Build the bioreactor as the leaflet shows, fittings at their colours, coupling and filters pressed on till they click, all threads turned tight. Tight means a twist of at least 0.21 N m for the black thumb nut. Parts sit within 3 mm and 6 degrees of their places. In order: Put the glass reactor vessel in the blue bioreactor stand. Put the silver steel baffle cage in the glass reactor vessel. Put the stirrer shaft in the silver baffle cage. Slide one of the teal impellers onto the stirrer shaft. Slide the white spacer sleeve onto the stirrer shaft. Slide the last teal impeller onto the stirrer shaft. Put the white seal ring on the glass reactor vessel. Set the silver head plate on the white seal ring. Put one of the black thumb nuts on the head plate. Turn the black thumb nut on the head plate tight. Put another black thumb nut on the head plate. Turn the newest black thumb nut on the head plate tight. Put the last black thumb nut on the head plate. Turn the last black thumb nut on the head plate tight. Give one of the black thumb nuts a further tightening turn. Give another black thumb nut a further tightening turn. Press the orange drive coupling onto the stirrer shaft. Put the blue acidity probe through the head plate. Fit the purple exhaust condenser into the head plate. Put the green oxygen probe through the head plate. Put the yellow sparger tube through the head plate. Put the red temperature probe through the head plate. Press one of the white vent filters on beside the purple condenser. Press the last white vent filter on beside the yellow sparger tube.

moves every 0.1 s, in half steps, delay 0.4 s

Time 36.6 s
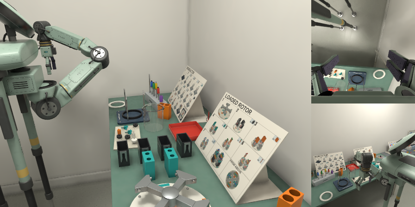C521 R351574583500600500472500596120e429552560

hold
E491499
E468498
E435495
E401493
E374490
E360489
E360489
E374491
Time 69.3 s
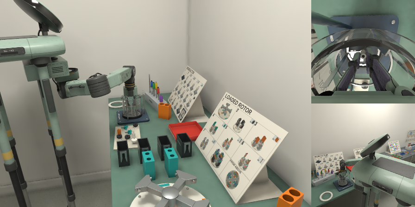C521 R462641597500600500599500516014e435576510

hold
hold
hold
R500474500
R500446500
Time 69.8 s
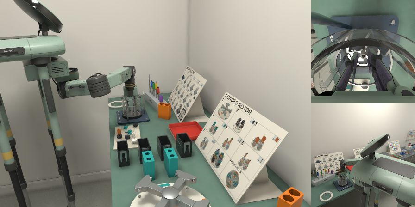C521 R462641597500600500599500516025e435576510

R500424500
R500416500
R500412500
R500414503498498499500
R502426523496492499500
R505440549493484499500
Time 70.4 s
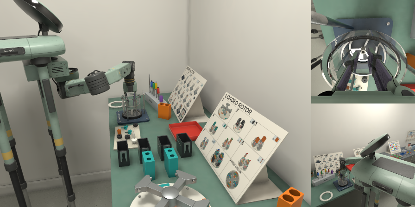C521 R462631597500600500599500516025e434572511

R512458584489474498500
R519468609483466496500
R524474619481462494500e581488639
R527474621484462491500e570500642
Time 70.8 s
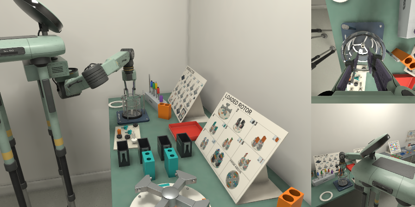C521 R462614599501600499598499518025e433563514

R533476621485460490500
R538474618485460490500
R544474617486460488500
R552474617486460485500
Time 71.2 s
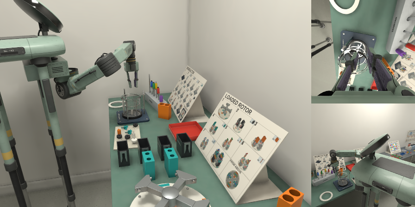C521 R465606619505599489592500540025e447557537

R558474614488460484500
R560474608490460484500
R561476601490462484500
R557482587492468485500
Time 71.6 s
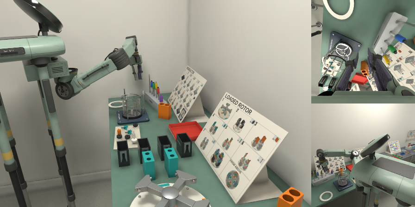C521 R473600644515597481577501564025e455555567

R541496559496478489500
R526510531499486492500
R513512509
hold
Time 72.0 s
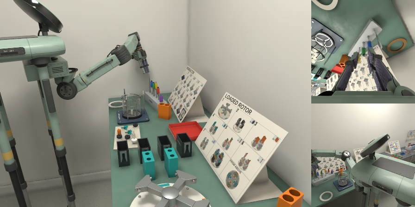C521 R485595667530593478556501583025e453554592

hold
hold
hold
hold
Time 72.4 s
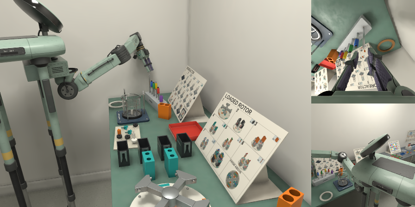C521 R490595675537591480547500588025e451555600

hold
hold
hold
R503500500
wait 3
R500520500
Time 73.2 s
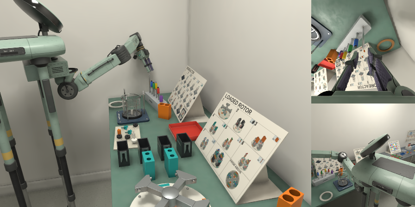C521 R490595675538590480547500588025e451555600

R500544500
R500570500
R499578502
R500570500499500502500
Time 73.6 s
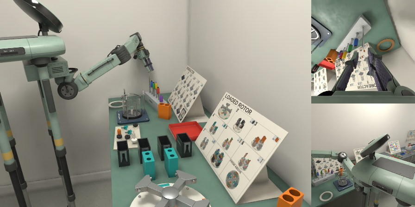C521 R491596676538590480547500588025e451555600

R502546501
R500522500
hold
hold
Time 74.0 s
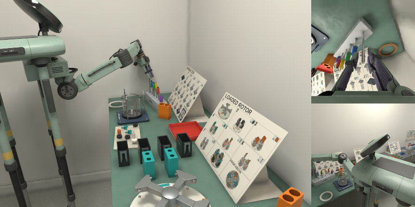C521 R491610676538590480547500588025e454560598

R499500502502500501475
hold
R500500500500500500500
hold
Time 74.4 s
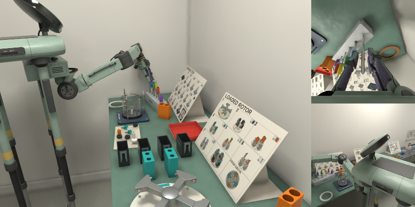C521 R491614676537591480547500588025e456563598

hold
hold
hold
hold
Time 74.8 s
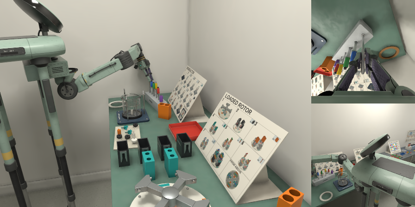C521 R491614676537591480547500588008e456563598

hold
hold
hold
hold
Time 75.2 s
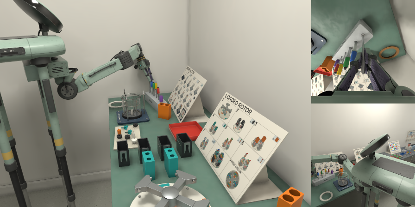C521 R491614676537591480547500588007e456563598

R500476500
R500450500
R498426499
R494418498
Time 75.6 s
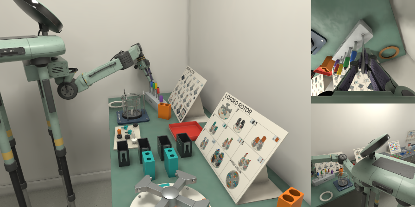C521 R491614676537591480547500588006e456563598

R478414492
R458414485
R437418475
R427432471
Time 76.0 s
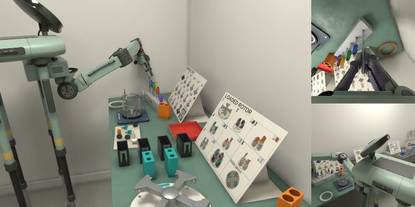C521 R491603675537591480547500588006e454559599

R437450475
R459468483
R481484491
hold
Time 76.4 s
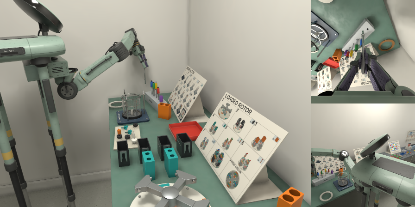C521 R480586672538591481546500589006e450550596

hold
R499500502
hold
hold
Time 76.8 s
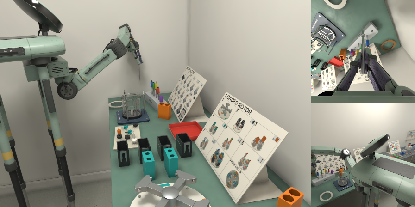C521 R473580669537591480547500588006e447545593

B499498500
B496494500
B492488499
B488481499
B483475499
B480470500
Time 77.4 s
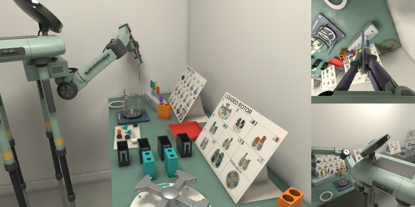C521 R473580669537591480547500588006e447545593

B477466499
B475462499
B472459499
B471457499
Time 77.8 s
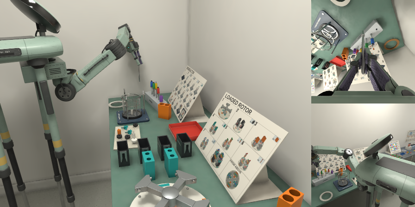C521 R473580660537591480547500588006e447545584

B471458499
B471458499
B473460499
B474462498
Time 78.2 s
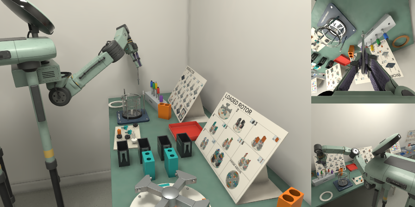C521 R472580641537591480547500588006e446545565

B477466499
B480471499
B484475499
B488481499
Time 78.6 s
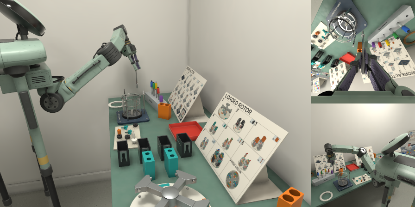C521 R471580619537591480547500588006e445545543

B492487500
hold
hold
hold
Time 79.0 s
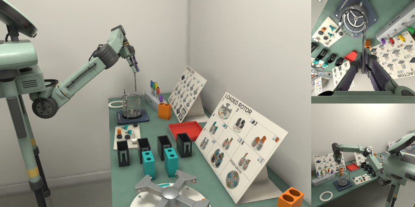C521 R470580603537591480548500588006e444545527

hold
hold
hold
hold
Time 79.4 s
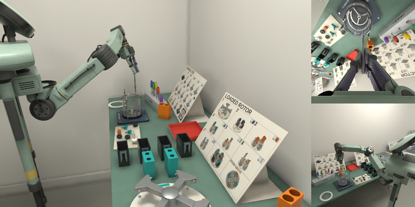C521 R470580599537591480548500588006e444545524

R481500494500490500500e506504487
R462504489500480500500e509504474
R461518488500480500500
R469538490500484500500
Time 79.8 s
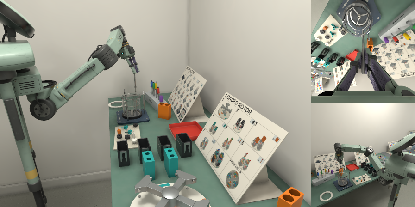C521 R470580599537591480548500588006e444545524

R484562494499490502500
R493576499
R500566500
R500546500
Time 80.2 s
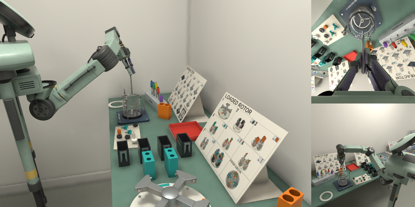C521 R464582597540590485537500593006e445546519

R498522499
hold
hold
hold
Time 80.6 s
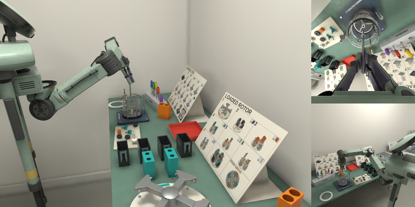C521 R462596597540591485534501594006e449551517

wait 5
R499498502
hold
hold
hold
R502520501
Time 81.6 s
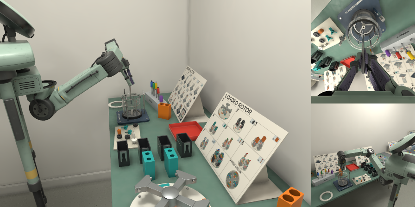C521 R462598597539591485534500594006e449552516

R502540501
R502546501
R502538501
R502528501
R500518500
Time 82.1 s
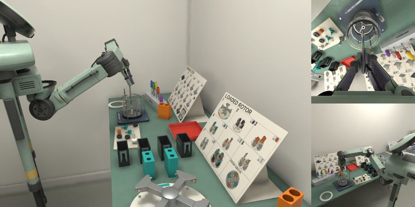C521 R462599597540591485534500594006e450552517

R499514502
R500512500
R500508500
hold
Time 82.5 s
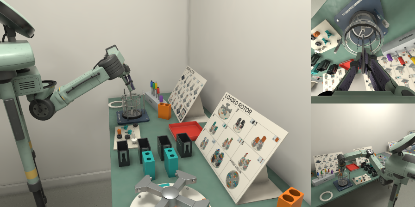C521 R463607597540591485534500594006e451556517

hold
R500510500
R500522500
R500528500
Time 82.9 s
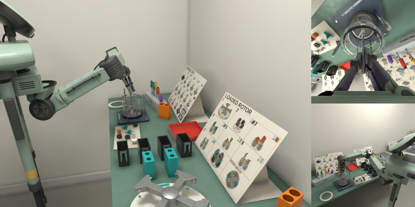C521 R463610597540591485534500594006e452557517

R500524500
R500514500
hold
hold
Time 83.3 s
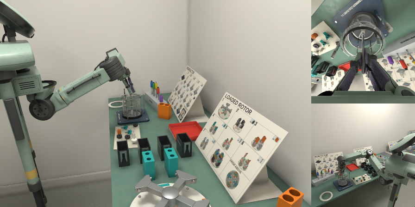C521 R463612597540591485534500594006e452558517

R500502500500500500517
hold
hold
hold
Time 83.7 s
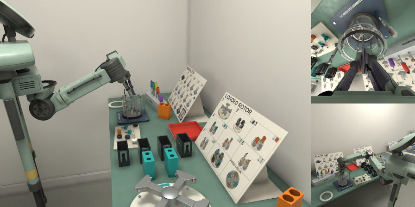C521 R463615597540591485534500594006e453559517

hold
hold
hold
hold
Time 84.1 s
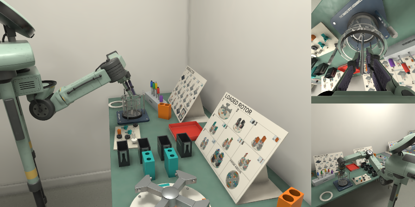C521 R463616597540591485534500594021e453559517

hold
hold
R500474500
R500448500
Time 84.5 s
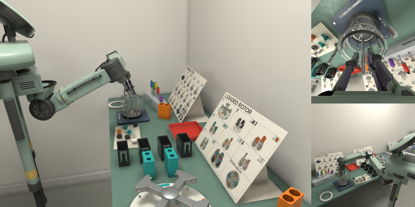C521 R463616597540591485534500594023e453559517

R497426500
R498422499
R499424492502496501500
R498436477503488505524
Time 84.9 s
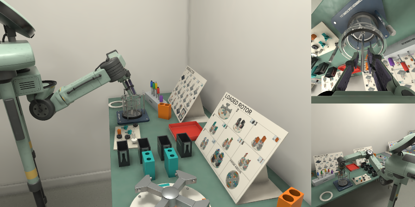C521 R463612597540591485534500594023e453558517

R495468451502474513500
R491500424503460521500
R488526403504448527500e525562372
R485538391501442530500
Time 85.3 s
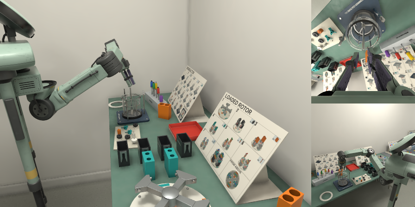C521 R462597596539591487532500595024e449552516

R484556389498442530500e506580372
R485572401495448527500e489560386
R488590419493458523500e487558410
R491600437493466518500e483540430
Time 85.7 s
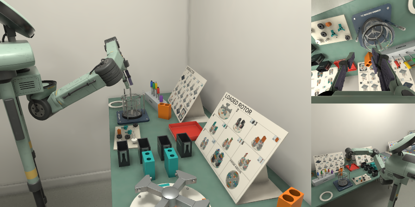C521 R460597580527596500502500600048e452557496

R493608447493472515500e485540443
R493604452494476513500e489546454
R493578465497482510500
R497554476498488506500
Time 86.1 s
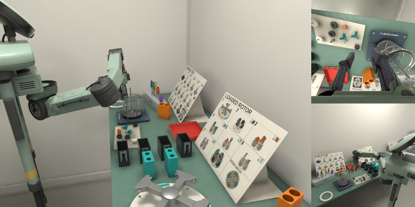C521 R457613561509600504467500595047e451571472

R498528487497494503500
hold
hold
hold
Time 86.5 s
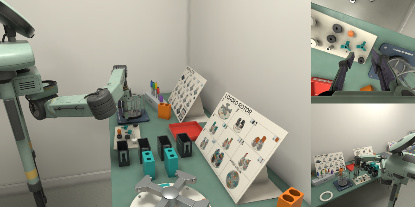C521 R456632552500600501453499588047e449580462

hold
hold
hold
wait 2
R501518498500502500500
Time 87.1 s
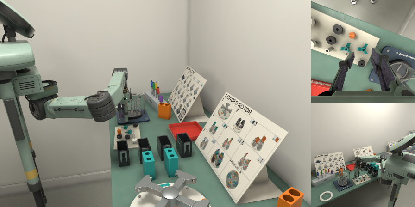C521 R456634551499600500451500587047e449582461

R501536498
R501554498501504498500
R500562500
R500554500498502499500
R500536500
R500518500
hold
